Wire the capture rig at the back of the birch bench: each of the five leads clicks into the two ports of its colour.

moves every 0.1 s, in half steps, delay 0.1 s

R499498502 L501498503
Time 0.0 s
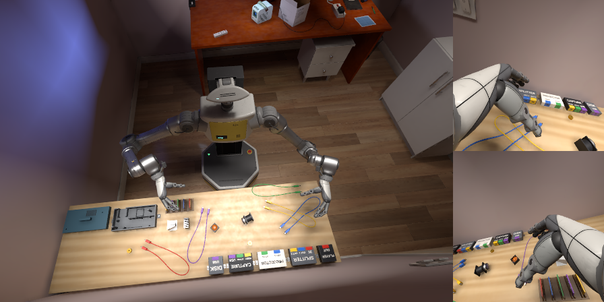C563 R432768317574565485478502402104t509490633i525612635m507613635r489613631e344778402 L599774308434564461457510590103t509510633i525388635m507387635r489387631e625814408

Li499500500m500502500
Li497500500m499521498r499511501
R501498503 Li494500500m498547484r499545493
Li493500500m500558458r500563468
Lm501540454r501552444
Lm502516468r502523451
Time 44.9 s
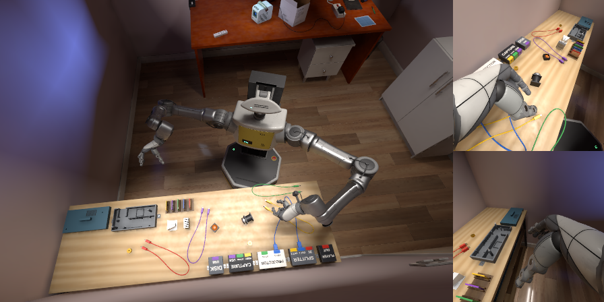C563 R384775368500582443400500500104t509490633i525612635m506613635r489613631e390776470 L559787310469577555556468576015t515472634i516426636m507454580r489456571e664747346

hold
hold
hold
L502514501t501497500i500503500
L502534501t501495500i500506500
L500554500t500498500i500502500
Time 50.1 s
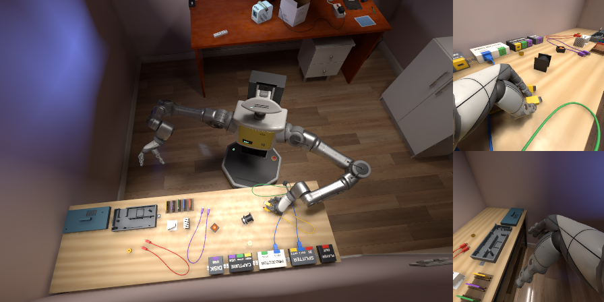C563 R384775368500582443400500500104t509490633i525612635m506613635r489613631e390776470 L557831321447582522537499593007t516467634i517433635m507453577r489456569e677781358

Lm500500497r500500497
Lm500500497r500499497
hold
hold
Li500503499m500500499
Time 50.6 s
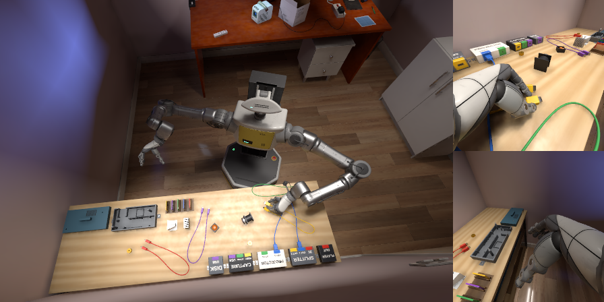C563 R384775368500582443400500500104t509490633i525612635m506613635r489613631e390776470 L557831321447582522537499593007t516466634i517433635m507453573r489455564e677781358

Lt501495499
hold
Li500504499
hold
hold
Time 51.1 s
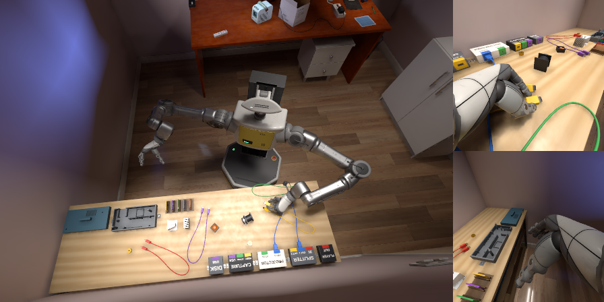C563 R384775368500582443400500500104t509490633i525612635m506613635r489613631e390776470 L557831321447582522537499593007t516466634i517433635m507452572r489455564e677781358

Lt501489497i501509498
Lt502481493i503517494r500499499
Lt503475490i504523491m500500498r500499498
Lt503475491m500499497r500499497
L500498500t503475491i504523491
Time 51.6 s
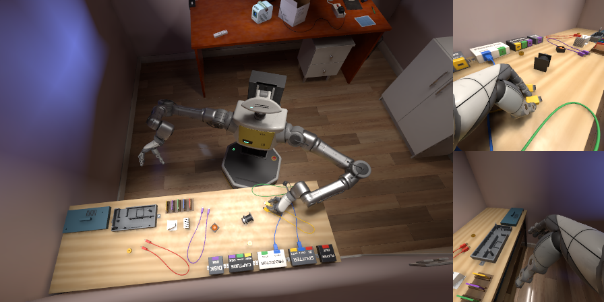C563 R384775368500582443400500500104t509490633i525612635m506613635r489613631e390776470 L557832321447582522537499593005t516465634i517434635m507452571r489455563e677781358

L500492500t503475491m500499498r500499498
L502480501t503477492i504521492
L503464499t502485496i502513496m500500499
L504454497500492500500t501489497i501510497
L508450493500478500500t501489497
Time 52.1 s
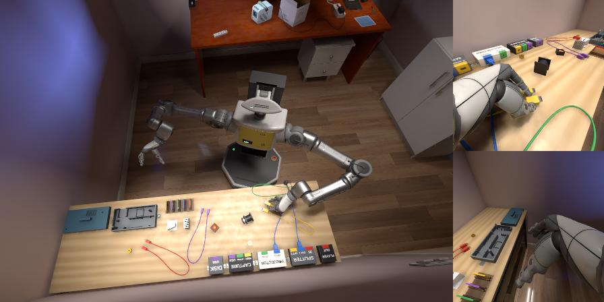C563 R384774368500582443400500500104t509490633i525612635m506613635r489613631e390776470 L557826321447582522537499593006t516465634i517433635m507451568r489453561e677779358

L512446486500464500500t502487496i502512496
L517448482501454503500t502485495i502514495
L519454474500446504500t502482494i503517494
L523464467500444504500t502480493i503519493
L525476463499444502500t503478492i504521492
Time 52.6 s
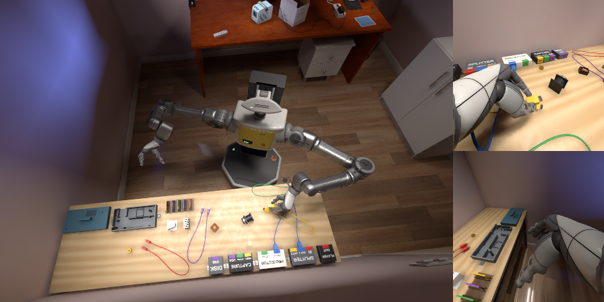C563 R384775368500582443400500500104t509490633i525612635m506613635r489613631e390776470 L561814315440580500499499600006t516465634i517433635m507451568r489453560e677772357

L525486463500444500500t503475491i504524491
L524488461499444502500t503476491
L523492462498444499500t503476491
L522496464499442497500t503476491
L520500463501442498500t503476491e440522435
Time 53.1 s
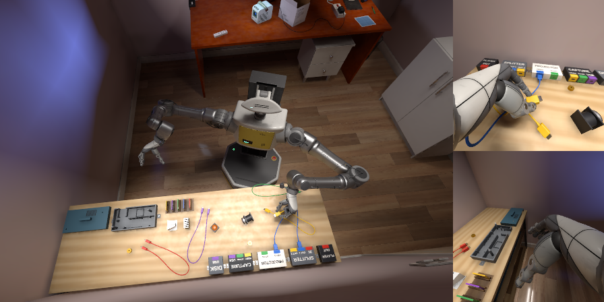C563 R384774368500582443400500500104t509490633i525612635m506613635r489613631e390776470 L567810303447579470450499586006t516465634i517434635m507451568r489453560e669777347

L520502463501444498500t503476491e437502440
L520502463499444497500t503476491e433484443
L519504460499444497500t503476491e436474446
L519506458501444498500t503476491e437446449
L520508456504442497500t503476491e431414455
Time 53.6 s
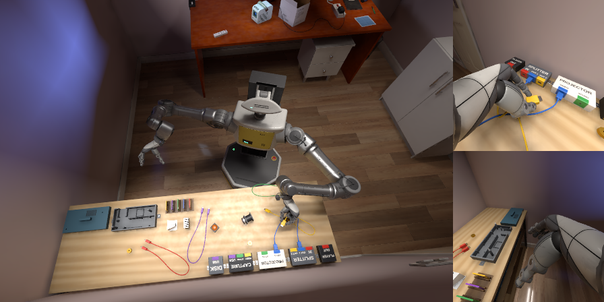C563 R384775368500582443400500500104t509490633i525612635m506613635r489613631e390776470 L573811291468579448414499550006t516465634i517434635m507451568r489453560e653777332

L521508457504442497500t503476491e430410461
L521514454504444497500t503476491e433432468
L522524453505446498500t503476491e436460472
L519534453505450498500t503476491e441480474
L514540458503458499500t503476491e442488477
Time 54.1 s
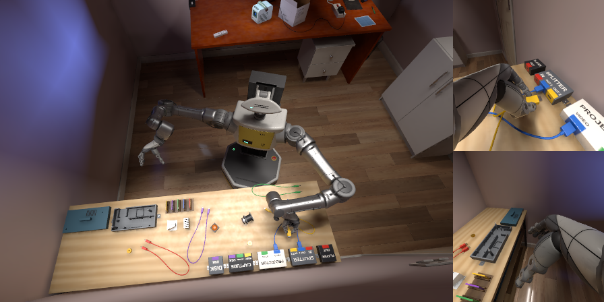C563 R384775368500582443400500500104t509490633i525612635m506613635r489613631e390776470 L580816278499582442400499501005t516465634i517434635m507451568r489453560e636759323

L510542465502470501500t503476491e451492482
L509540471t503476491e467496489
L507532479500498500500t503476491e481496494
L505520487t503476491e484494496
L501510494t503478492i504521492e490496497
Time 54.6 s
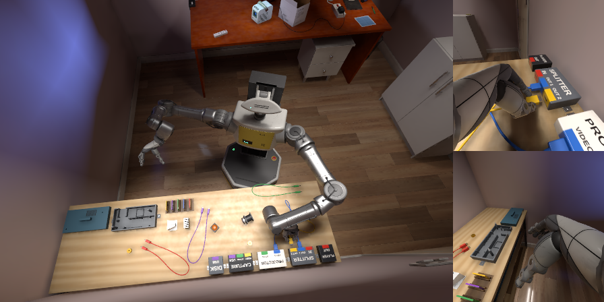C563 R384775368500582443400500500104t509490633i525612635m506613635r489613631e390776470 L582826270510582444402500483005t516465634i517434635m507451568r489453560e626756319

Lt501486495i502514495m500500499r500500499e498500499
Lt501490497i502510497
Lt501490497
Lt501489497
Lt501489497m500500501
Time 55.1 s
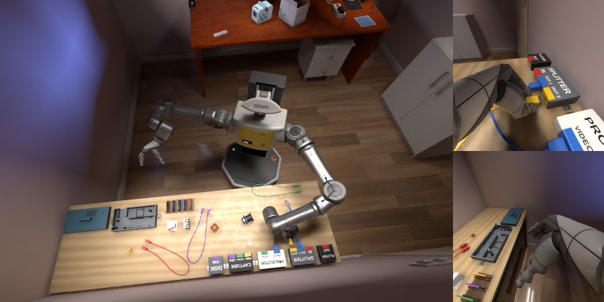C563 R384775368500582443400500500104t509490633i525612635m506613635r489613631e390776470 L582827269509582444401500483006t516465634i517433635m507452567r489453560e625755319

hold
hold
L506500501498500504500e504496502
L509500500497500505500e507490504
L506498497e501484503
L505496491499500502500e493486501
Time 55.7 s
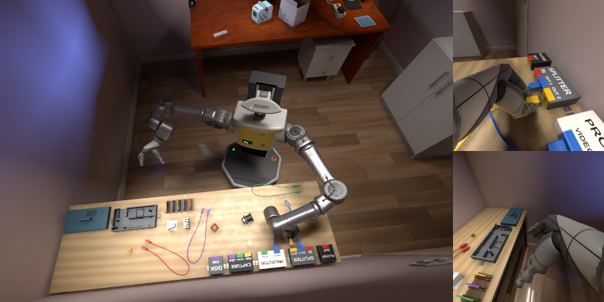C563 R384775368500582443400500500104t509490633i525612635m506613635r489613631e390776470 L583827269508582443401497483006t516465634i517433635m507452568r489453560e626754319

L504498489e494494499
L502500488
L504502493
L504504497
L506504497t502487496i501512496r500500501
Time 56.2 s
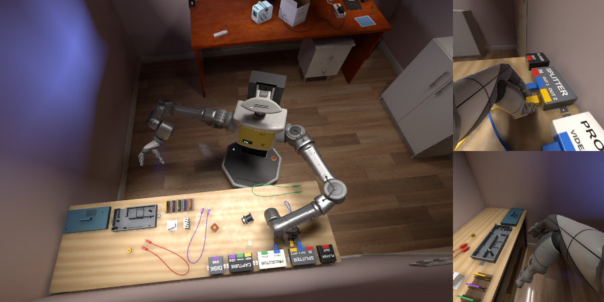C563 R384775368500582443400500500104t509490633i525612635m506613635r489613631e390776470 L583827267507582443401497483006t516465634i517433635m507452568r489453560e625752319

L506504497t502485495i502515495
L504500493t503482494i503517494
L503498490t503480493i503519493
Lt503478492i503521492
Lt503477492i504522491
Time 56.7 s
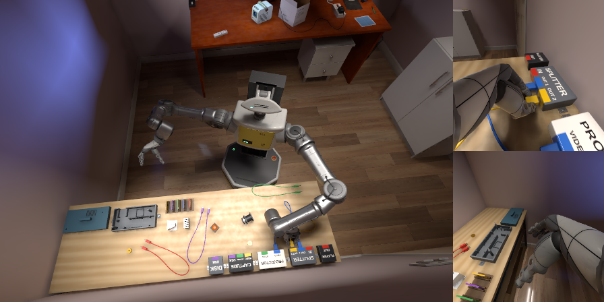C563 R384775368500582443400500500104t509490633i525612635m506613635r489613631e390776470 L584827266507582443401497483006t516465634i517434635m507452568r489453560e625753319

Lt503477492
L503500495t503477492
Lt503477492i504522492
Lt503477492
Lt504472489i505526489
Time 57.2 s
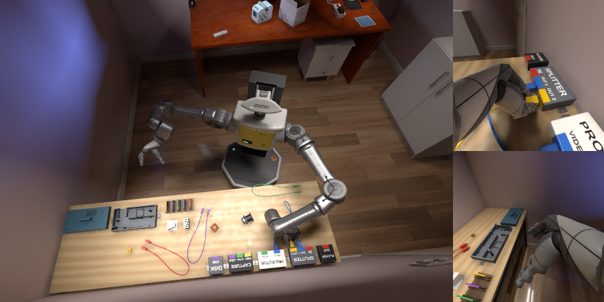C563 R384775368500582443400500500104t509490633i525612635m506613635r489613631e390776470 L584827266507582443401497483006t516465634i517434635m507452568r489453560e625753319

L503502495t506462482i507537481
L504504493t506461480i508538479
L504504489t506460480i508539479
L505504487t506461480
L505506482t506461480
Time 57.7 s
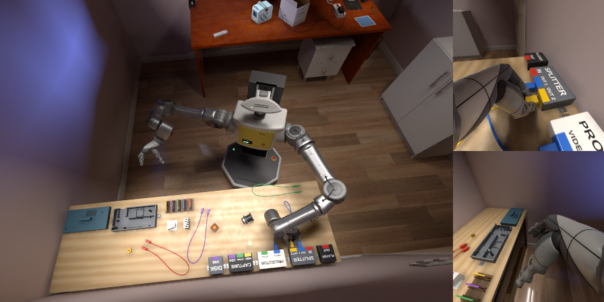C563 R384775368500582443400500500104t509490633i525612635m506613635r489613631e390776470 L584828265507582443401497483005t516464633i517434635m507452568r489453560e625753319

L506506481t505461480
L507508479t505461480
L506508481t505461480
L506508481t505461480
Lt505461480
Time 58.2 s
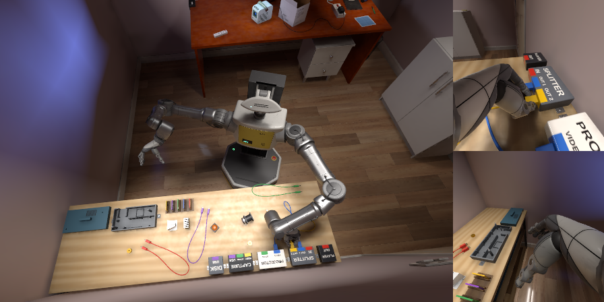C563 R384775368500582443400500500104t509490633i525612635m506613635r489613631e390775470 L584828264507582443401497483004t516463633i517433635m507452568r489453560e624753319

Lt505461480
Lt505461480
Lt505461480
Lt505461480
L506508485t504464482i507537481
L507504492t503471488i506530487m500500499r500500499
L504502500t502479493i504522492
L503500504t501484495i503517494
L503500504t501486496i502514496
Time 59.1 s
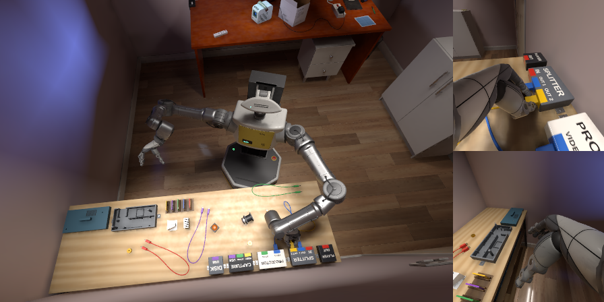C563 R384775368500582443400500500104t509490633i525612635m506613635r489613631e390775469 L584828264507582443401497483005t516464634i517434635m507452567r489453560e624753319

L503500504t501488497i501511497
L502500505t501490497i501509497
Lt501491498i501508498m500500501
Lt501492498i501507498r500500501
hold
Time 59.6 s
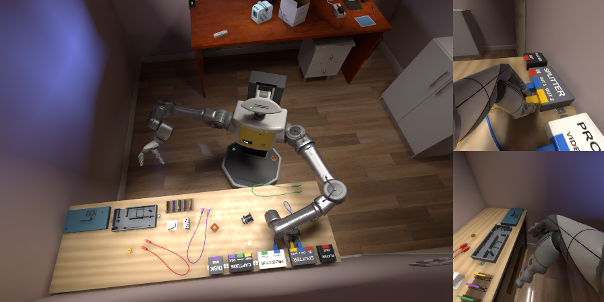C563 R384775368500582443400500500104t509490633i525612635m506613635r489613631e390776470 L584828264507581442401497483007t516466634i517433635m507452567r489453560e625753319

Lt501493498i501506498m499500501
Lm499500502r500501501
hold
L502498501m500500502r500501502
Li500506499
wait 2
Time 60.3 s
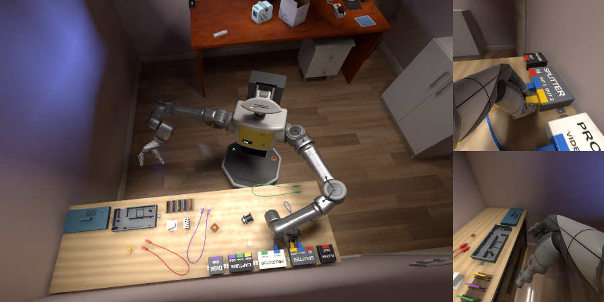C563 R384775368500582443400500500104t509490633i525612635m506613635r489613631e390776470 L584828264507581442401497483007t516466634i516433635m507452570r489455563e625753319

Lt501494499i501505499
L503500504t500498499i500502499
Lt500501500i500499500
hold
Li500499500
Lt500501500i500499500
Lt500502500i500497500
Lt499504500i499496500
Lm500501501r500500501
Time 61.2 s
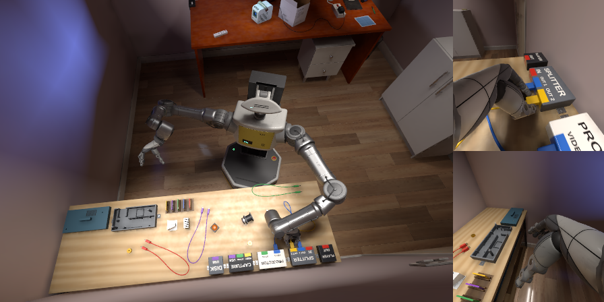C563 R384775368500582443400500500104t509490633i525612635m506613635r489613631e390776470 L584828265507581442401497483012t515469634i517430636m507452570r489455563e625753319

Lm500500502r500501505
Lm500503505r500501506
Lm500503505r500501505
Lm500502504r500501503
L502492501m500500502
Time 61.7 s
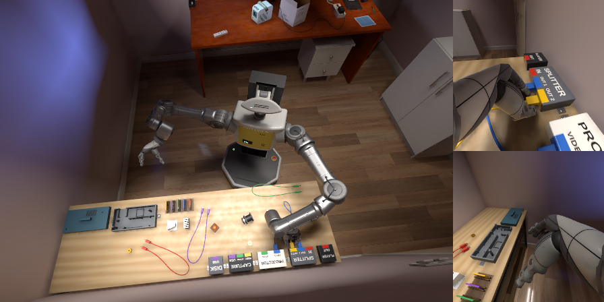C563 R384775368500582443400500500104t509490633i525612635m506613635r489613631e390776470 L584828265507581442401497483014t515472634i516427636m507455575r489456568e625753319

L501482503
L502468505m500499502r500500501
L501456510e502468508
L500440521m500499502r500500501e498446512
L497430530m500499502e494424519
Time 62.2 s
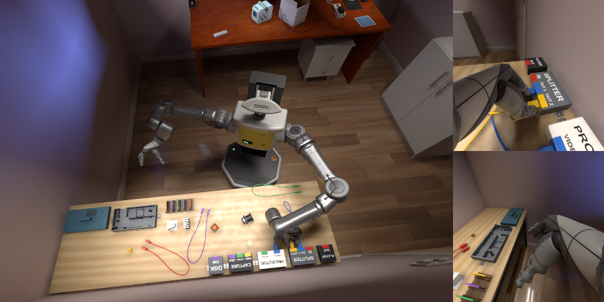C563 R384775368500582443400500500104t509490633i525612635m506613635r489613631e390776470 L584820266507581442401497483014t515472634i516427636m507455578r489457571e626749320

L499436531e497436519
L500452525e499456515
L501474514m500499501e497472510
Le496490503
L502498501
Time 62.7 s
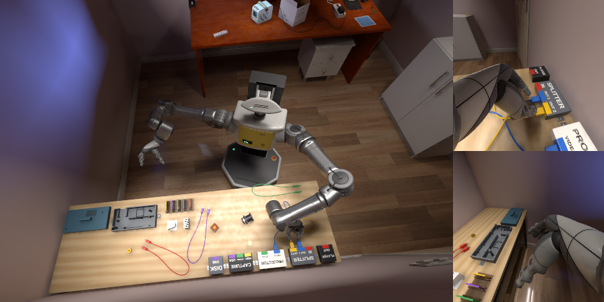C563 R384775368500582443400500500104t509490633i525612635m506613635r489613631e390776470 L583808272507581442401497483015t515472634i516427636m507453579r489457571e625734325

hold
hold
L498500508499510502500t500499500i500502500
L494500515501520503500t501495500i501506500
L492500523500530504500
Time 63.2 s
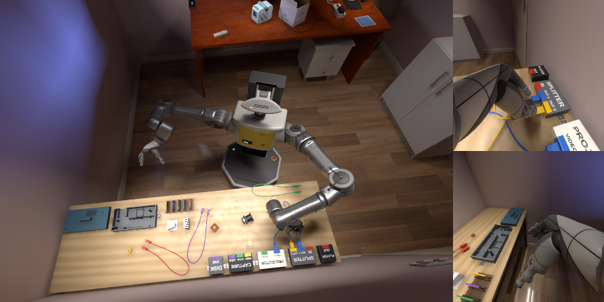C563 R384775368500582443400500500104t509490633i525612635m506613635r489613631e390776470 L582808273504581442401496488014t515471634i516428636m507453580r489457571e626734325

L491502525499540506500t500497499i500503499
L490504526501548507500t501492498i501508498m500500499r500500499
L490504526502552505500t500501500i500501500m499500500r500500501
L490502526502554505500t500496499i501505499m500500499r500500499
L489502524502554508500t500491498i501509497m500500497r500500497
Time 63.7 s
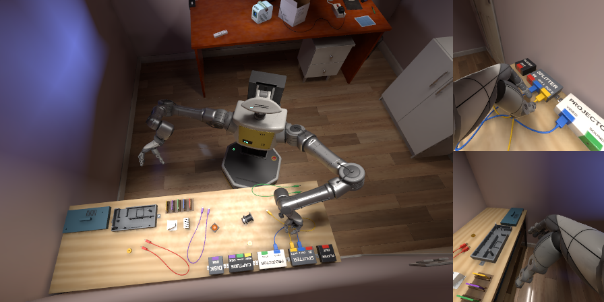C563 R384775368500582443400500500104t509490633i525612635m506613635r489613631e390776470 L579809279480581445403492524003t516464633i517436635m507453579r489457571e638732331

L491502520503554506500t500501501i499497501m500500501r500500501
L494504519503554506500r500500502e564504546
L492504518503554506500e564506549
L492504518505556507500e557510550
L490506518506556506500t500501500
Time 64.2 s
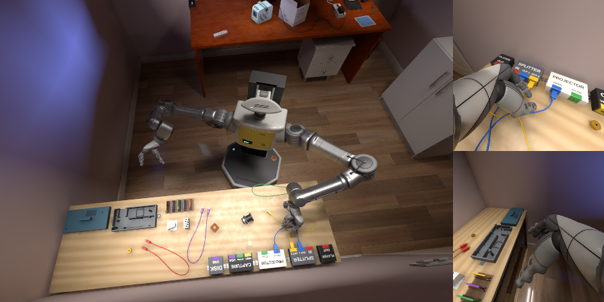C563 R384775368500582443400500500104t509490633i525612635m506613635r489613631e390776470 L574810286451581468431486571006t516465634i517433636m507453580r489457572e655733343

L491506516507554504500
L491506516507554504500
L490506515507556504500
L490506515507556504500
L488508514507554504500
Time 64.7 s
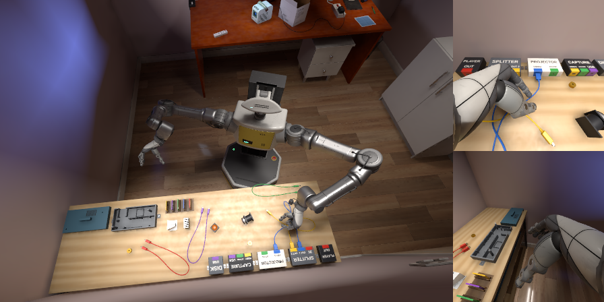C563 R384775368500582443400500500104t509490633i525612635m506613635r489613631e390776470 L570812292441581502475479594006t516466634i517433636m507453580r489457572e665737352

L489508512505554503500
L487510511505554503500
L484512512506554501500
L483514514506554501500
L481516517509554500500
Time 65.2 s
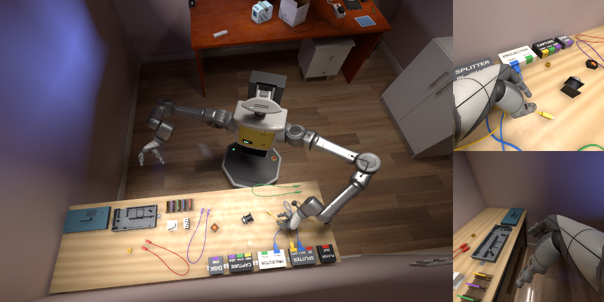C563 R384774368500582443400500500104t509490633i525612635m506613635r489613631e390776470 L566815297450580534523474594006t516466634i517433636m507453580r489457572e667744351

L481518517507554499500e477536460
L484520516504548500500e473528462
L485520515503540499500e477534467
L490518510504530497500e484554471
L494514506503522499500e493564480
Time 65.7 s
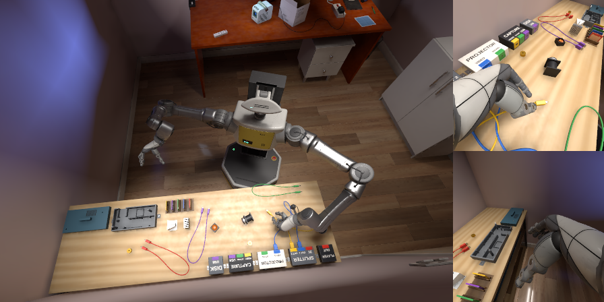C563 R384775368500582443400500500104t509490633i525612635m506613635r489613631e390776470 L562820301471578556560469574006t516466634i517433636m507453580r489457572e662753342

L500510504500514500500e499554490
L500506504500508500500e496538491
hold
hold
hold
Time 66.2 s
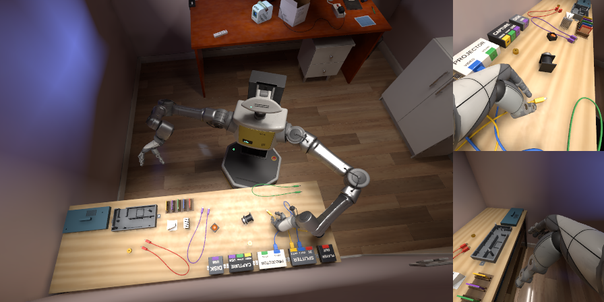C563 R384775368500582443400500500104t509490633i525612635m506613635r489613631e390775470 L562822302477577559566468568006t516466634i517433636m507453580r489457572e661764339

hold
hold
L491500504497500501500
L480504507496500503500
L472510510495498504500
L472512510495498504500
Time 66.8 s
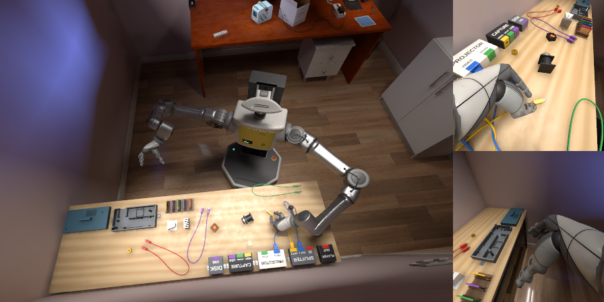C563 R384775368500582443400500500104t509490633i525612635m506613635r489613631e390776470 L560823303477578558566469568006t516466634i517433636m507453580r489457572e660764338

L479514509
L487516507
L494518503
L501518503
L508512507
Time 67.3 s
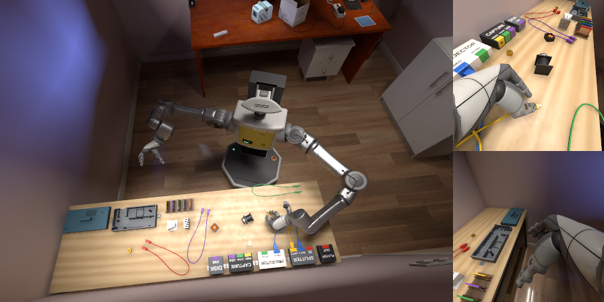C563 R384775368500582443400500500104t509490633i525612635m506613635r489613631e390776470 L555827304475579556566472569006t516466634i517433636m507453580r489457572e658767336

L512508511
L514508512
L514508512
L514508512t501497500
L513508509497500501500
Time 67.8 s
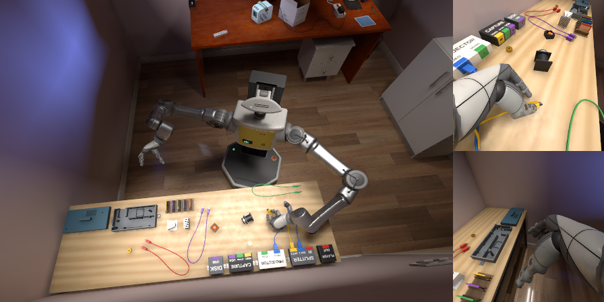C563 R384775368500582443400500500104t509490633i525612635m506613635r489613631e390776470 L557829307475579556566472569008t515468634i517433636m507453580r489457572e660767338

L511508508495500504500
L509506509493500508500
Re499498502 L508504511486500513500e528542527
L509506512480502519500
L509508512479502522500e537624552
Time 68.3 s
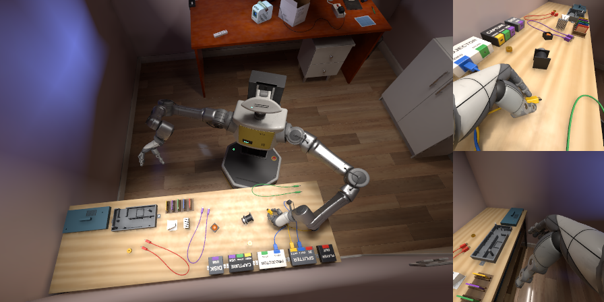C563 R384775368500582443400500500104t509490633i525612635m506613635r489613631e390776470 L559830308470580551568480571007t516466635i516432636m507453580r489457572e665771343

L508504511479502522500t500501500e523658558
L511504506484498516500t500501500e511632551
L509500500e501570528
L504500500
hold
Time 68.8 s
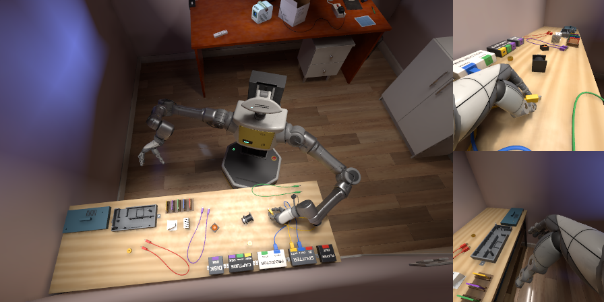C563 R385774368500582443400500500104t509490633i525612635m506613635r489613631e390775470 L560831310458582539569501572006t516465634i516433636m507453580r489457572e671799355

hold
L502496501t500502500
L502480501
L501462498501500498500
L502458488509502491500
